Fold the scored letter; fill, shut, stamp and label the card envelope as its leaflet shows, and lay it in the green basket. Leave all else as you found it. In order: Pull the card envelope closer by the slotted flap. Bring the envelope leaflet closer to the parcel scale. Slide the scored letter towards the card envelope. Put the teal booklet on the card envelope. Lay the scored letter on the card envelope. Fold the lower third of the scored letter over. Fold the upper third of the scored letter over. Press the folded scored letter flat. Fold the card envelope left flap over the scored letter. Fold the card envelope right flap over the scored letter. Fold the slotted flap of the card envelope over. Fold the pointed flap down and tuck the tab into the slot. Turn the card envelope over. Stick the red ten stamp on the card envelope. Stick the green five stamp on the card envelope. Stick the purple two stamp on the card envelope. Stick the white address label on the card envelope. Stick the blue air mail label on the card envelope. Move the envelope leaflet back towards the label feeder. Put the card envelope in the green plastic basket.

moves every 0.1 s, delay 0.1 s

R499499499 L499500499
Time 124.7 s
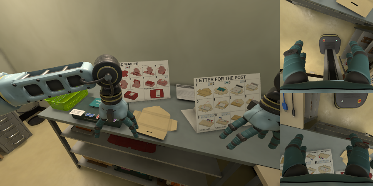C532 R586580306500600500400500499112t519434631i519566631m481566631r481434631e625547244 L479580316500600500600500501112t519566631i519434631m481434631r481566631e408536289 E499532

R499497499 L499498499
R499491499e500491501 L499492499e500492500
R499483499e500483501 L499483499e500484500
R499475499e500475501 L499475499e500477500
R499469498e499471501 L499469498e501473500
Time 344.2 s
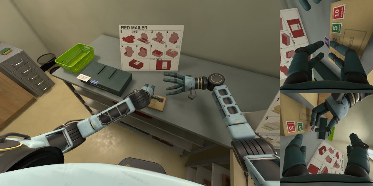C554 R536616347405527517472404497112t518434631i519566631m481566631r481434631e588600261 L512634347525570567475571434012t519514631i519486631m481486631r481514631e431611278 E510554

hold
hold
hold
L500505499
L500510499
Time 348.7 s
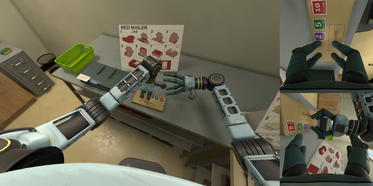C554 R536617347405527517472404497112t518434631i519566631m481566631r481434631e588602259 L507633346497600502466501406025t518521631i519480631m481479631r481521631e451597296 E510554

R473499475501515500500 L449471508512501495500
R473499474501516500500e507516457 L446473507513501494500
R481498481 L445474507513501494500
R490499490500505501500 L446474508513501495500
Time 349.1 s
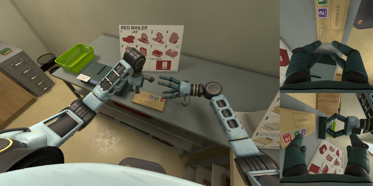C554 R528617340410528533471404502112t518434631i519566631m481566631r481434631e591607245 L490622350504599517466517408025t518521631i519480631m481479631r481521631e435601294 E510554

L446475509513501495500
L446476509513501495500
R500499499500500500500 L444480509514501495500
L443485509514501495500
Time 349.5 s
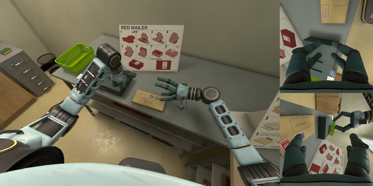C554 R526617339411527536472404503112t518434631i519566631m481566631r481434631e591607244 L471614354511594532466534412025t518521631i519480631m481479631r481521631e418601287 E510554

R500499499 L442493509514501495500
L442500510514501494500
L443507511514501494500
L443511511514501495500
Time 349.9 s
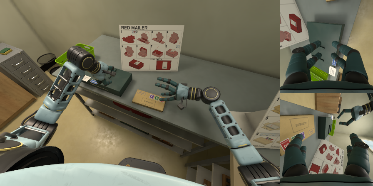C554 R526616339411527536472404503112t518434631i519566631m481566631r481434631e591607244 L452611358519586547468551420025t518521631i519480631m481479631r481521631e404601274 E510554

L444514511514501495500
L444515511514501495500
L443515512514500495500e494504466
L443515512514500495500e499505472
